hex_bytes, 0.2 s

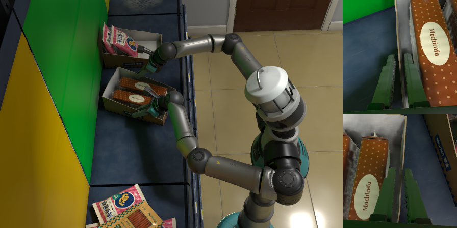R -180 1359 1183, -56 81 19, 32 0 95, 14. L -187 1393 1006, -70 67 24, 32 0 95, 14. Camera 2643, -2 81 58, 100 3 0

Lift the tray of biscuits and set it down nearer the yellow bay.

7AE7FC8B6800800800D3D7FB7FE80C800800800D1F
